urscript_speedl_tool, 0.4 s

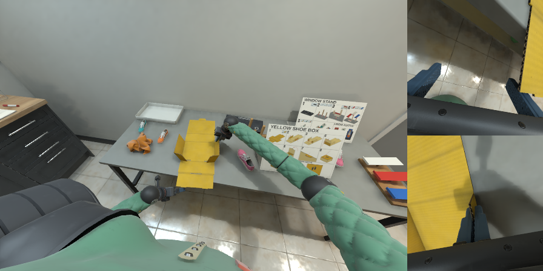R 102 715 671, -30 94 19, 95 31 -6, 2. L -176 839 356, 40 80 44, 91 -42 -6, 110. Base. Head 21 45. Camera 1576, 0 70 71, 100 0 0

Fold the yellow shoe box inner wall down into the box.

speedl(in_tool([0.000, -0.001, 0.000, 0.00, 0.00, 0.00]), a=5) # right
rq_move(255) # right
speedl(in_tool([0.114, 0.063, -0.093, 0.09, -0.04, -0.01]), a=5) # left
rq_move(1) # left
set_base([0.000, 0.000, 0.000])
set_head([0.00, 0.00])
